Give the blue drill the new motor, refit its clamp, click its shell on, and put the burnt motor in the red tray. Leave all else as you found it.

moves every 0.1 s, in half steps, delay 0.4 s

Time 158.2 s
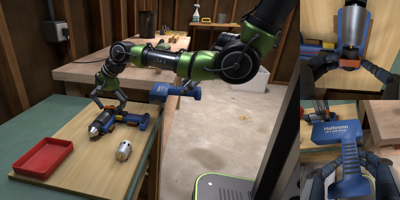C526 R536574424438577515523500597031t500477643i512525646m488525646e640533489 L464593414500600500403500523052t500535632i512467633m488466633e559533374

hold
Lm500505498
Lt500497499i500503499m500503499
Lt500495500i500506500m500505500
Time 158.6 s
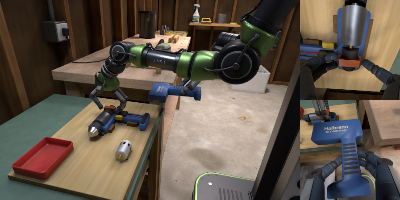C526 R536574424438577515523500597031t500477644i512524646m488524646e640533489 L464593414500600500403500523052t500535632i512466633m488466633e559533374

Lt500498499i500502499m500501499
Lt500496498i500502499m500503499
Lt500493497i500504498m500505498
L502492500t500495498i500503499m500504499
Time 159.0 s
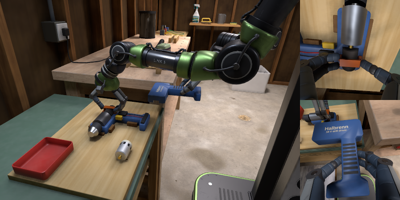C526 R536574424438577515523500597031t500476644i512524646m488524646e640533489 L464593414500600500403500523042t500530630i512471631m488471631e559533374

L502480500i500504499m500505499
L505464495500498502500
L510446486500496502500
L526448461500488500500
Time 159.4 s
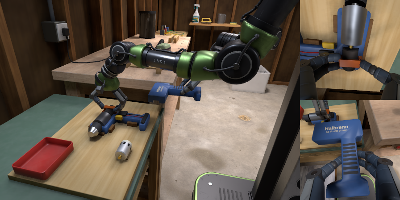C526 R536574424438577515523500597031t500476644i512524646m488524646e640533489 L464593414500600500403500523039t500528629i512473631m488472631e559533374

L548464429500478500500
L568486401500468500500
L580500387500462500500t500495498m500505498
L579512385500462500500t500494498i500504499m500506498
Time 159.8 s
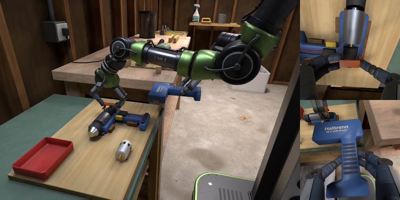C526 R535574424438577515523500597031t500476644i512524646m488524646e640533489 L464587413499600500402499521038t500528629i512473630m488472631e561534373

L576526389500464498500t500493498
L562550412500470498500
L539572444t500494498
L518580475t500496499i500503499m500505498
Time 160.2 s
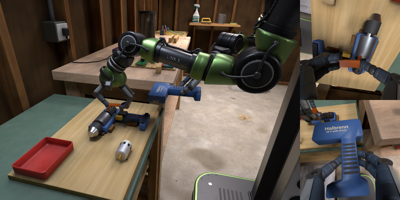C526 R536574424438577515523500597031t500476644i512524646m488524646e640533489 L473584400499600500400499507038t500528629i512473630m488472631e571537367

L507568493498498500500
L502546498i500502499
hold
hold
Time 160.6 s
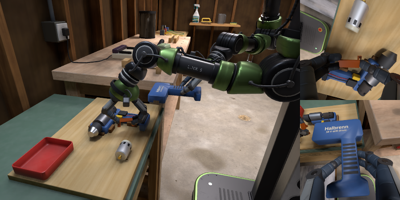C526 R536574424437577515523500597031t500476644i512524646m488524646e640533489 L483591384500600501401500489037t500527629i512474630m488472631e584539362

hold
hold
hold
Lt500498499i500501500m500503499
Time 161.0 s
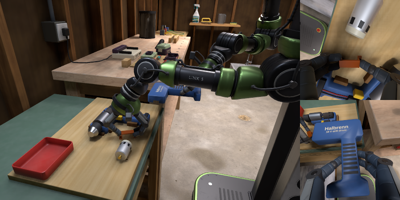C526 R535574424438577515523500597031t500476644i512524646m488524646e640533489 L484600383500600500401500488037t500527629i512475630m488472630e584539361

L502498500t500501500i500500501m500501500
L502496500t500502500i500498500m500499500
L502492500t500503500i500497500m500497500
L502474500
L500450502i500498500
L495426515500502500500t500501500i500498500
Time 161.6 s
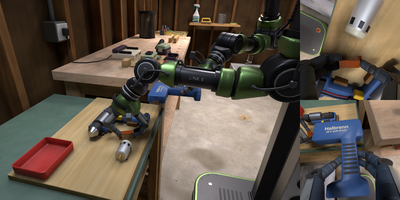C526 R536574424438577515523500597031t500476644i512524646m488524646e640533489 L484600383500600500401500488038t500528629i512474630m488472630e584539361

L485414533500504498500i500498500
L468432562499508496500
L454462587499512494500
L445486605499516494500
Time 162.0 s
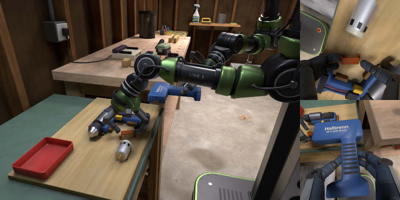C526 R535574424438577515523500597031t500476644i512524646m488524646e640533489 L484596383500600500401500488043t500531629i512472630m488469630e585539361

L442498612499518494500
L442500612501518494500
L444502609501516494500
L452502596501514496500
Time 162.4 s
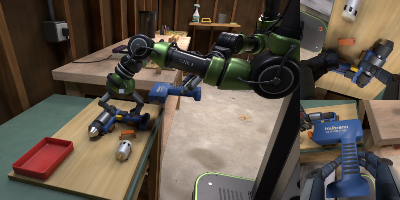C526 R536574424437577515523500597031t500476644i512524646m488524646e640533489 L479586393502600499400502493045t500531629i512470630m488469630e577538364

L461500578502512498500
L476500549
hold
hold
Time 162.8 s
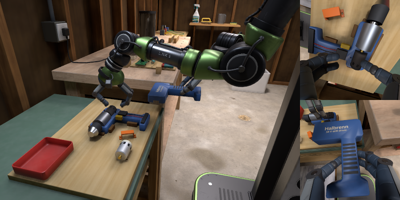C526 R536574424438577515523500597031t500476644i512524646m488524646e640533489 L469586412506600498400506503045t500531629i512470630m488469630e563534373

L502498500500500500500
hold
hold
L500520498t500499500
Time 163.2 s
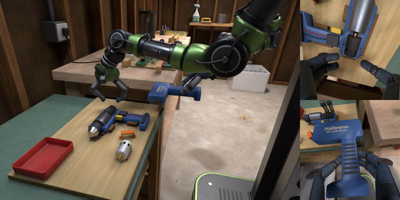C526 R536574424438577515523500597031t500476644i512524646m488524646e640533489 L465587420507600499400507507045t500531629i512470630m488469630e555531378

L501540496t500497499i500502500m500502500
L501550496t500497500i500503500m500503500
L502544498500500500500t500499500i500501500m500501500
L502526498t500496499i500503499m500503499
L502512500t500499500i500501500m500501500
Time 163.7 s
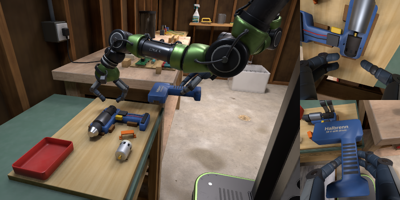C526 R536574424438577515523500597031t500476644i512524646m488524646e640533489 L465587420507600498400507507045t500531629i512470630m488469630e555530379

Lt500497499i500503500m500503500
Lt500500501i500500501m500500501
Lt500497500i500502500m500502500
Lt500501501i500500501m500501500
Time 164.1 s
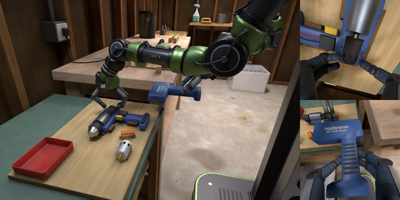C526 R536574424438577515523500597031t500476644i512524646m488524646e640533489 L465595420507600498401507507038t500527629i512473630m488472630e554530379

L502500498t500496500i500505500m500505500
L502502498t500496500i500505500
L502506498i500505500m500505501
L502508500t500496501i500501500m500505500
L502510500t500496501m500505500
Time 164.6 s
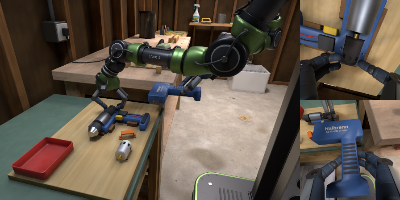C526 R536574424438577515523500597031t500476644i512524646m488524646e640533489 L465595420507600498400507507034t500525629i512475631m488474630e554530379

L502514500t500501501m500505500
L504516499i500501500m500505500
L504518499m500505500
L504520499i500501500m500505500
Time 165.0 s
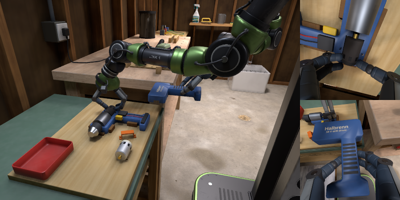C526 R536574424437577515523500597031t500476644i512524646m488524646e640533489 L464595420506600498400507507026t500521629i512477631m488480631e554530379

L506522499m500505500
L506524499m500505500
L506524499i500501499m500505500
L506526499m500505500
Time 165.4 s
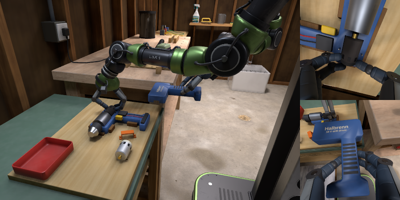C526 R536574424437577515523500597031t500476644i512524646m488524646e640533489 L464596420506600499400506507023t500520627i512475631m488485631e554530379

L508528499i500501500m500504500
L508522499i500501500m500499500
L510514498500500498500t500493498i500510497m500506497
L512506498501500504500t500483490i500519492m500514491
